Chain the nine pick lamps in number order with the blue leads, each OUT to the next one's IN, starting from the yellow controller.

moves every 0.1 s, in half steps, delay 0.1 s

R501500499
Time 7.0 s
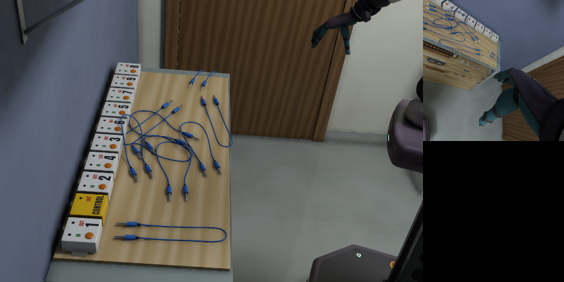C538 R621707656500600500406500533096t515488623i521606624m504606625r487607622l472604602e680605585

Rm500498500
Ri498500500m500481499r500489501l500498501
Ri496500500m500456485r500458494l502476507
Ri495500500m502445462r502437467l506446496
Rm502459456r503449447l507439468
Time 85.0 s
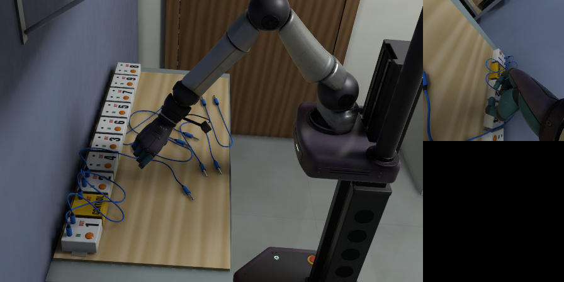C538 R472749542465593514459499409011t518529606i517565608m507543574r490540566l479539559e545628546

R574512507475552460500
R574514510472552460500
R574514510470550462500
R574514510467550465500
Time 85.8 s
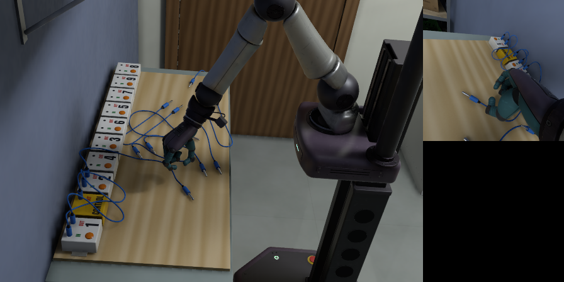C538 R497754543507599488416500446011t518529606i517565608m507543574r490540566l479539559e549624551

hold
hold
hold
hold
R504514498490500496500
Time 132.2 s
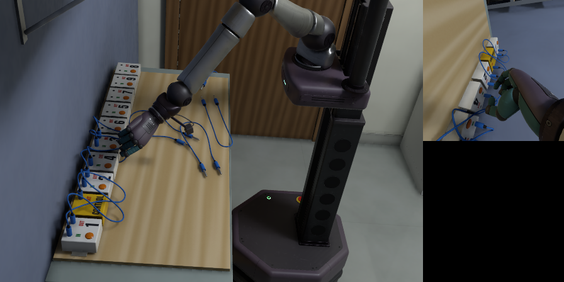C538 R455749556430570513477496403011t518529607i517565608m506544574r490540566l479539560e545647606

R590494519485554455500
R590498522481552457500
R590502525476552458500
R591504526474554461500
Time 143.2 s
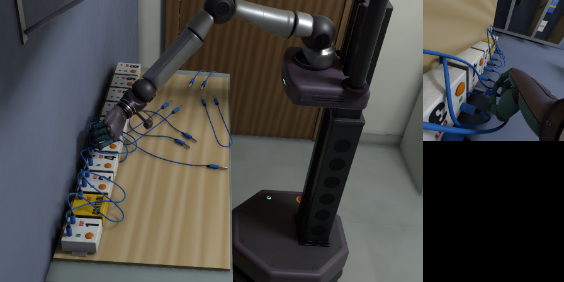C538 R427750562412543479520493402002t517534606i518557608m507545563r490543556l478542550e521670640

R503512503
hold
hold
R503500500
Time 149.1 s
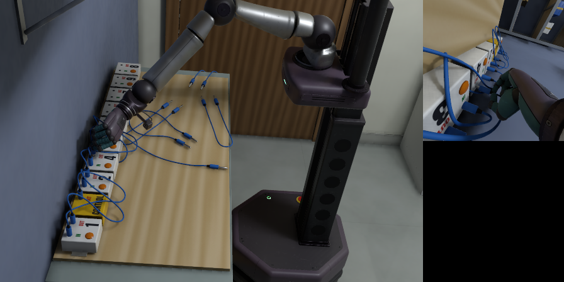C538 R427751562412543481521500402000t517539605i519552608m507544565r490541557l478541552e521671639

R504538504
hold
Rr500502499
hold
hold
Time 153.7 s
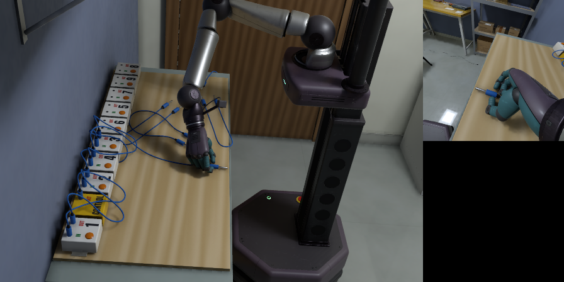C538 R523774568544590494486500401011t517529606i517566608m506544574r490540566l479539559e521683672

hold
hold
Rt500505500i501495500
hold
R501498501t500504500i500495500
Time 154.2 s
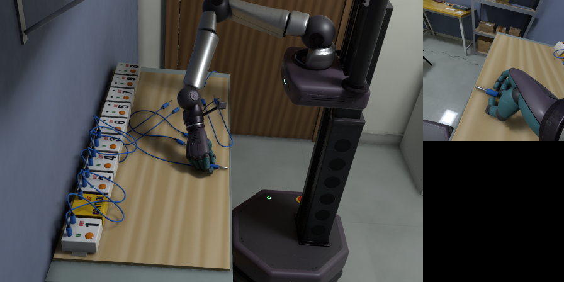C538 R523775568544590493486500401011t517529606i517565608m506544574r490540566l479539559e521684672

Ri500495500
Rt500501500i500495500
Ri500500499
Rt500500498i500498498r500500499
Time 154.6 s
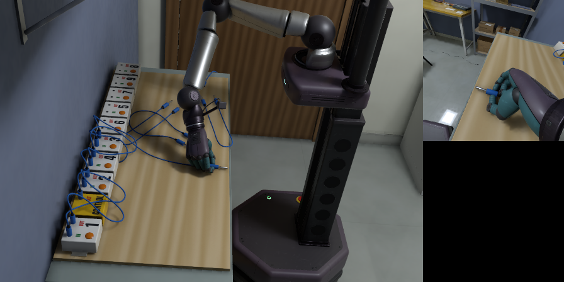C538 R523775568544590493486500401003t517533607i518560608m506544574r490540566l479539559e521684672

Rt501503497i501496497m500500497r500500497l500500498
Rt501505497i501493497
Ri501495498m500500497r500500497l500500497
Rt500506498i501494498m500500497r500500497
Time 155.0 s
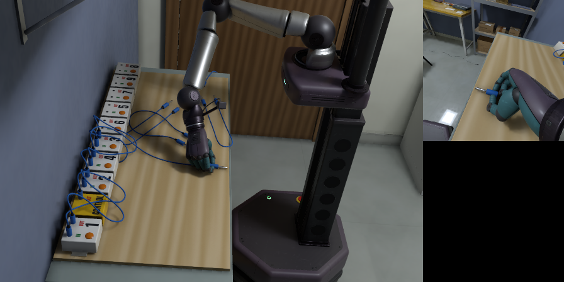C538 R523775568544590493486500401002t518534605i518558607m506544572r490540564l479540558e521684672

Rm500500497r500500497l501501498
Rm500500497r500500497l501501498
Rt501507497i501493497m500500497r500500497l500501498
hold
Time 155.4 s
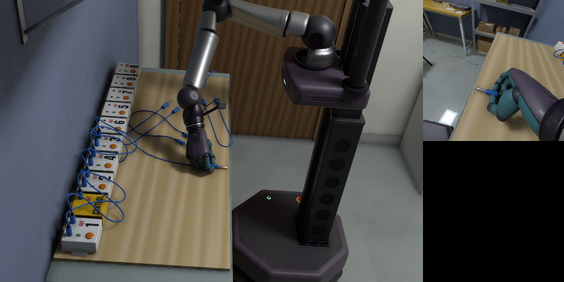C538 R523775568544590493486500401002t517534606i518558607m506544568r490540561l479540555e521684672

Rm500500497r500501497l500500498
R501498501
R500488503m500501497l500501498
R497474506500500503500
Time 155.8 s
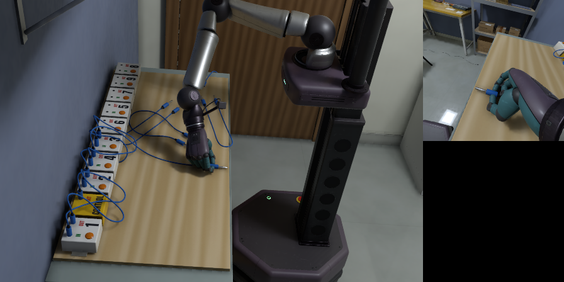C538 R523775568544590493486500401002t518534606i518557608m506544565r490541557l479541552e521684672

R483450517502498513500r499501499
R465430530503498523500
R440424551505498535500
R419428567505498547500
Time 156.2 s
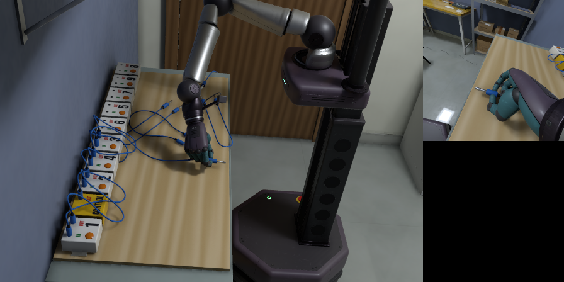C538 R520768570539592494487500401002t518534606i518557608m506545563r490542556l478542551e522677674

R405436578507496554500
R398442583507496559500
R394450584508496561500
R394454587507496562500
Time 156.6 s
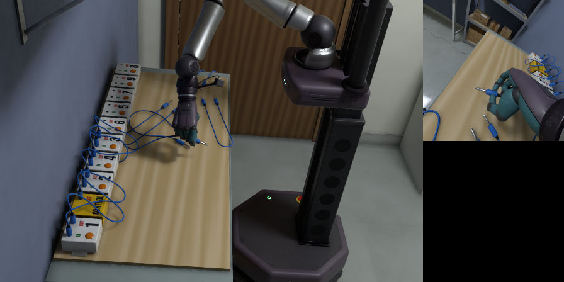C538 R506759580515599498488499401002t518534606i518557608m506545563r490542556l478542551e529661680

R393456589507496562500
R392458587506496564500
R393460586506496564500
R391464584506496564500
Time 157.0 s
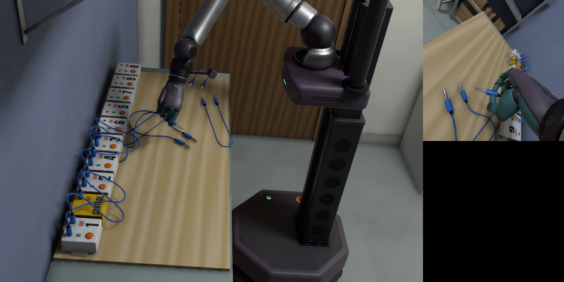C538 R486751595480598501490499400002t518534606i518557608m506545563r490542556l478542551e536652686

R389466584506496564500
R386468579506496564500
R383470576504496562500
R378476569504496562500
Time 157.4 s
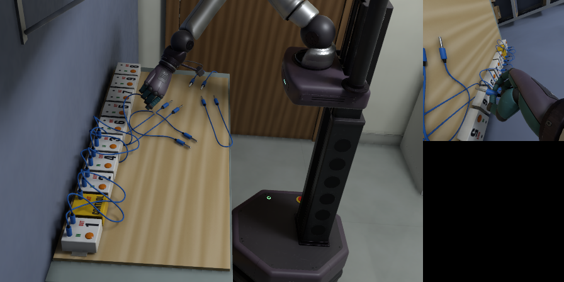C538 R464744610442582503493499400002t518534606i518557608m506545563r490542556l478542551e540648690

R375488558504496559500
R375502544503496555500
R389526526502496544500
R413544513501498534500
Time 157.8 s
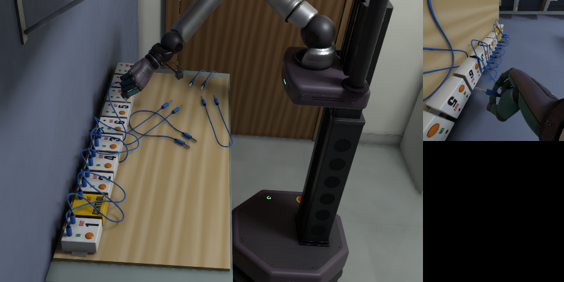C538 R444741619420561503496500400002t518534606i518557608m506545563r490542556l478542551e537655691

R446548507502500521500
R476540502500500511500
R493524502
R500510500
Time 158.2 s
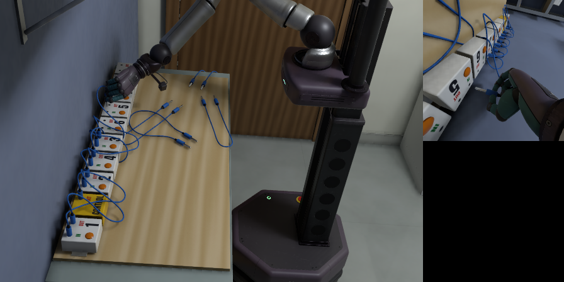C538 R430747622411545503497500400002t518534606i518557608m506545563r490542556l478542551e531666689

hold
hold
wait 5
R503502497497500500500
R504506496494500500500
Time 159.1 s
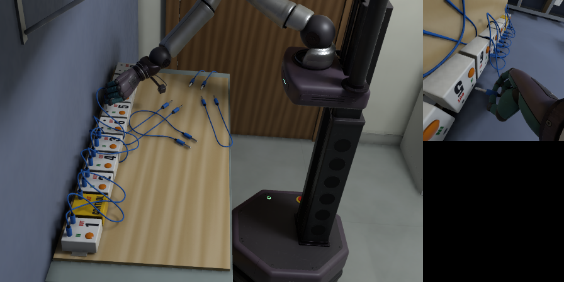C538 R429749622410544503497500400002t518534606i518557608m506545563r490542556l478542551e531668689

R503510497
R501510499
R501510499
R503512500
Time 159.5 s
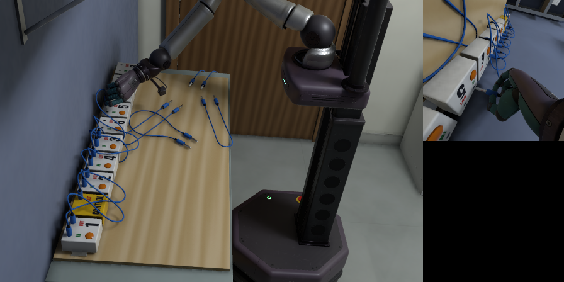C538 R429750621410544502497497400002t518534606i518557608m506545563r490542556l478542551e530670690

R503510500
hold
hold
hold
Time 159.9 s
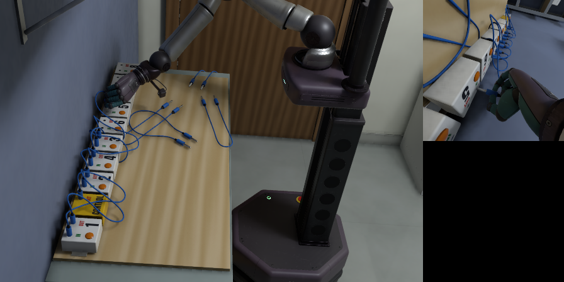C538 R429752621410544501497497400002t518534606i518557608m506545563r490542556l478542551e530671689

R503500500t501509495i502491495r500501500
R503504500t502517490i503484490m500500502r500501501l500499501
R503510500t504525483i506477483m500500501
R501518501i505477482
R501522501t504526482i505476481m500500499r500500499l500501499
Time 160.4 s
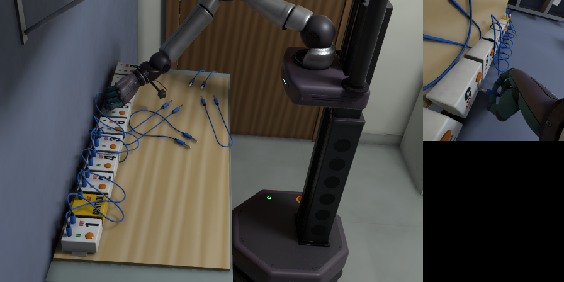C538 R429754621410544502497497400002t518534606i519557608m506545564r490543557l478541552e530672689

R503528500499500499500t503524485i505478484
R504534498t504526482i506476481
R504532498
R501536499
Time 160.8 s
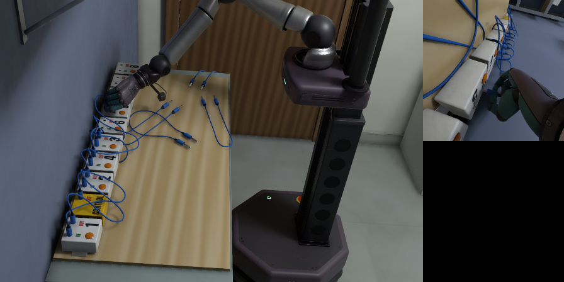C538 R429756621410544501497496400001t516535606i518557608m506545563r490543556l478542551e529674689

R503540500
R501536499
hold
R503520497
